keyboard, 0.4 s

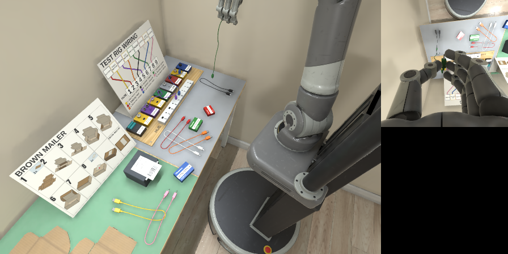R 171 495 926, -1 100 0, -57 -1 -82, 8, tips 0 -18 176, 30 9 177, 0 13 179, -30 8 177. Base. Camera 1777, 0 82 58, 100 0 0

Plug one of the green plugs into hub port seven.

> d65 f5 w41 q9 x8
